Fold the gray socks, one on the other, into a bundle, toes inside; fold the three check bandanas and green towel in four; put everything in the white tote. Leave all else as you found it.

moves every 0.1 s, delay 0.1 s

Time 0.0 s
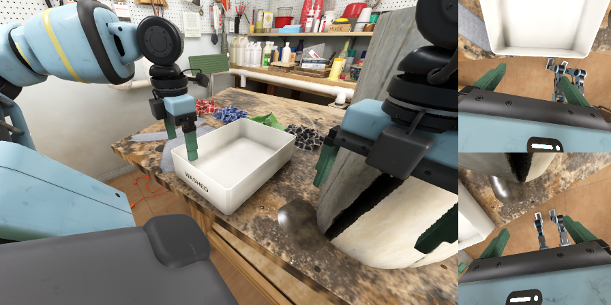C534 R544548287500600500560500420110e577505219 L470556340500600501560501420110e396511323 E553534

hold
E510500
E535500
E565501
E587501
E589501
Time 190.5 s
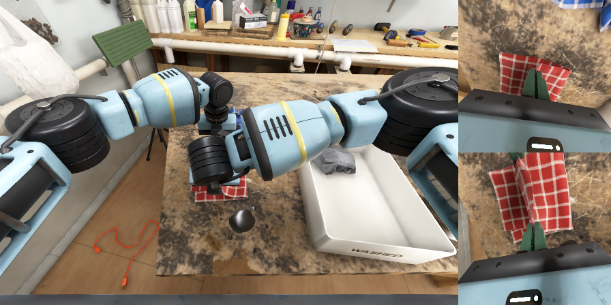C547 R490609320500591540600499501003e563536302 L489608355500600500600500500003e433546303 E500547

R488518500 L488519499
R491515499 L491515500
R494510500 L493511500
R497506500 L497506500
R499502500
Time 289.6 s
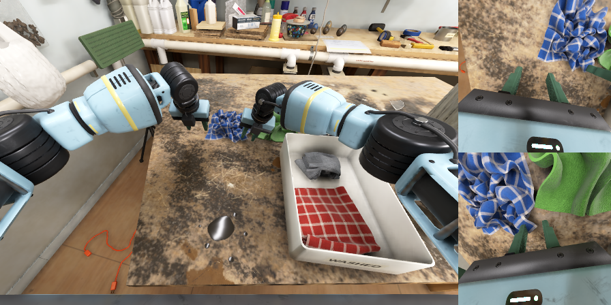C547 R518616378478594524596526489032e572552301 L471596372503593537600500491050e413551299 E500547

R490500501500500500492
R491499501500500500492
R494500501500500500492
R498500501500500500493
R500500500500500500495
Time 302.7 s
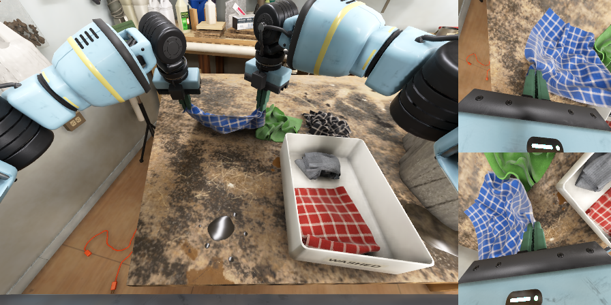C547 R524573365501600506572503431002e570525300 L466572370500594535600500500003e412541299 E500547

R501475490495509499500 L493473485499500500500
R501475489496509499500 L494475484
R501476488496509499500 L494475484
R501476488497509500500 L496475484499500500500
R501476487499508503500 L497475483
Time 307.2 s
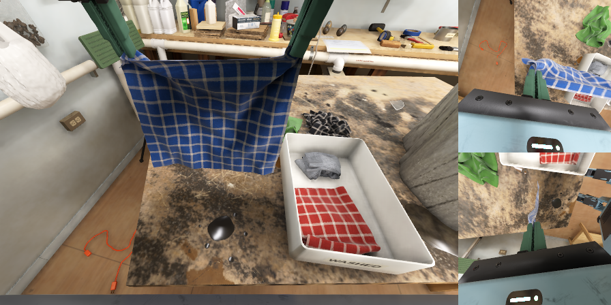C547 R525523325481598505520509402002e594501283 L459522326500595531600500501003e396502280 E500547

hold
hold
hold
hold
hold
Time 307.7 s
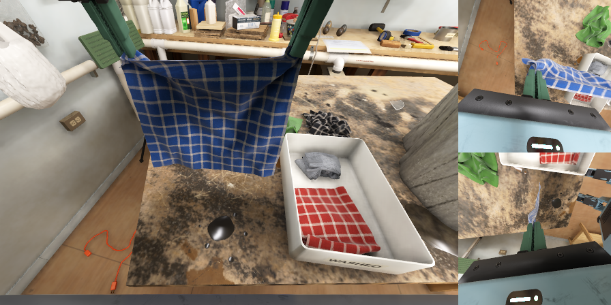C547 R525523325481598505520509402002e594501283 L459522326500595531600500501003e396502280 E500547

hold
hold
hold
hold
hold
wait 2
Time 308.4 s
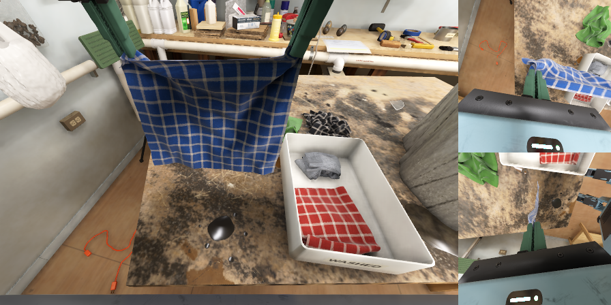C547 R525523325481598505520509402002e594501283 L459522326500595531600500501003e396502280 E500547

hold
hold
hold
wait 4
R501502499 L500503498499500500500
R501503497 L500506494
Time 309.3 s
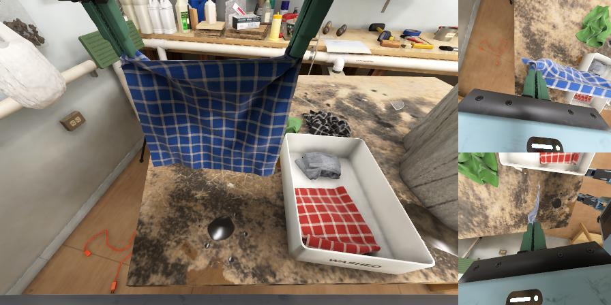C547 R525523325481598505520509402002e595501283 L459522326500595531600500501003e396503280 E500547

R500505495 L500508491
R500505494 L499509489
R500506493 L499510488499500500500
R499506493 L500510488
R499506493 L500510488498500501500
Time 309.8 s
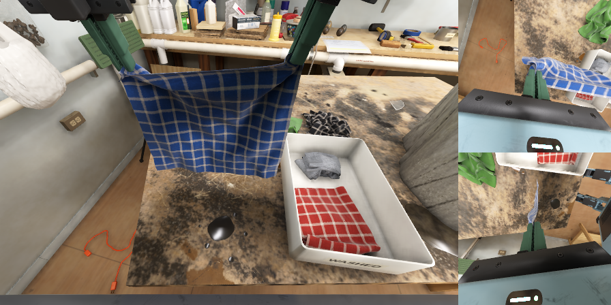C547 R525526321481598505520509402002e597501283 L459527321500596529600500501003e392504279 E500547

R500505493 L500510488
R500505493 L500510488
R500505493 L500510488499500500500
R500504494 L500508490
R500503496 L500506493
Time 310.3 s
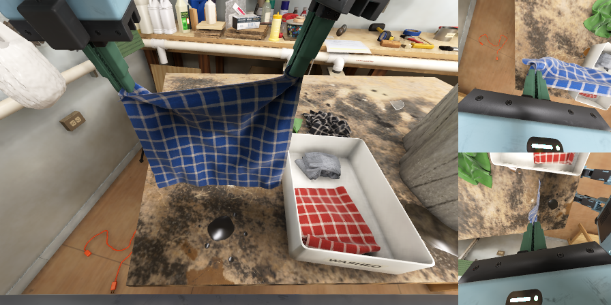C547 R524528317481598505520509402002e599502282 L459532314499596528600500501003e390506278 E500547

R500502498
hold
hold
hold
R500505504 L499506502
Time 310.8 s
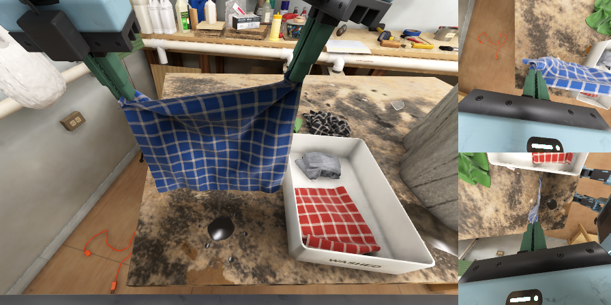C547 R524529316481598505520508402002e599502282 L459533313499596527600500501003e390506278 E500547

R500511507 L499512505
R500516511 L499517509500501500500e497507502
R500519514501501500500 L500519512e498506502
R500519515 L500519513e500509505
R500519515501500500500 L500519513e500511506
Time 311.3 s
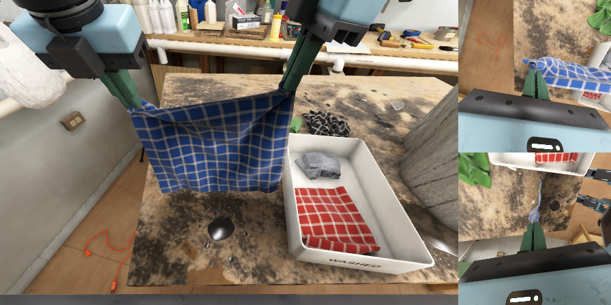C547 R524536322481598505519509402002e599507284 L459541317500596527600500500003e389510280 E500547

R500518516502500500500 L500519514e500510505
R500519517502500500500 L499519515e501509505
R500517518502500500500 L499517517
R500516518502500500500 L500516518
R501517519502499500500 L500517518499500500500
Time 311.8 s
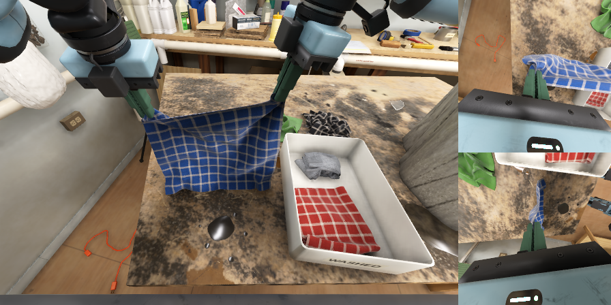C547 R524546331481598508519512403002e598512288 L459550325500596527600500500003e390516283 E500547

R501516519502499500500 L500516519
R500516519502500500500 L500516519
R500516519502500500500 L499516520
R501516519502500500500e496506504 L499515520
R501515520502499500500e495505504 L500515520500501500500
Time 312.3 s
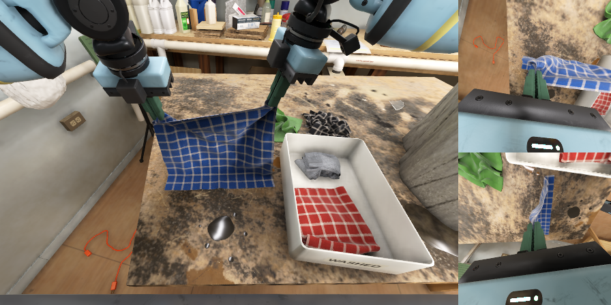C547 R524555341480597510521515403002e596517290 L459559336500597526600500501003e392521287 E500547

R500515520502499500500 L500515520
R500515520502500500500 L499514521500500500500
R500516519502500500500 L499516520
R500515519503499500500 L500515520e508505506
R500514520503499500500 L500515520e509503506
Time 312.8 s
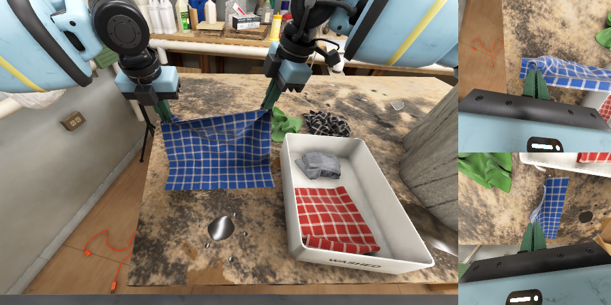C547 R524563350479597513522517404002e593520293 L459566345500597525600500500003e395524289 E500547

R501514520503499500500 L500514520
R501515520 L499515520
R500514520502499499500 L499514521
R500515520503499499500 L499515521
R500514520503499500500 L499514520
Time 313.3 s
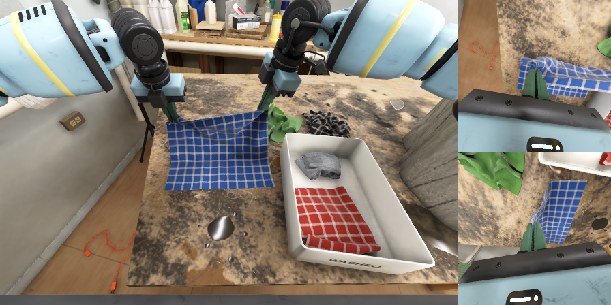C547 R524571362479596517524521405002e587526297 L459575357500597525600500500003e401529293 E500547

R501514521503499500500 L500514520
R501513521 L500513521
R501514521502499499500 L500514521
R500513520503499500500 L499513521
R500511516 L499511517
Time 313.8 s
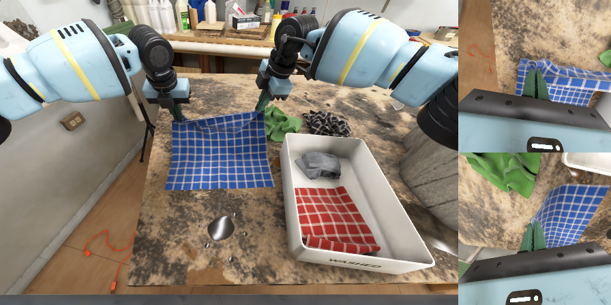C547 R524579373479596520526525407002e580531300 L459582368501597525600499500003e408533297 E500547

R501507512502500500500 L499507512
R501503506501500499500 L499503507
R500501502
hold
hold
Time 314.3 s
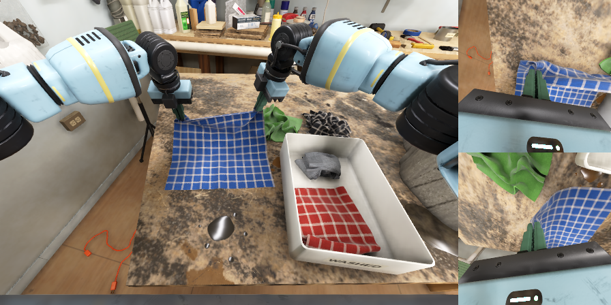C547 R524582377479595522527527407002e577533300 L459585372501597526600499500003e410535298 E500547

hold
R502500494500498499500 L501499495
R502500488499496498500 L501498490501500501500
R502500482498495496500 L502497485e489494495
R502500479498494495500 L502498483501500500500e489492495
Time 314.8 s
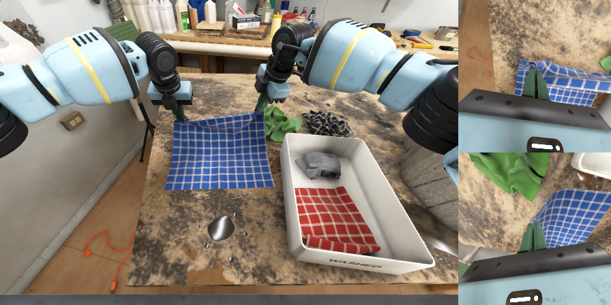C547 R524582374480596520531525408002e579532300 L459584369500596527600500500003e409534298 E500547

R503501478498493495500 L502498482501500500500e487496494
R503501478498493496500 L502499482501500500500e488498495
R503503478497493496500 L503501481501500500500
R502501479497493495500 L502499482
R502503479498492494500 L502501482501500501500
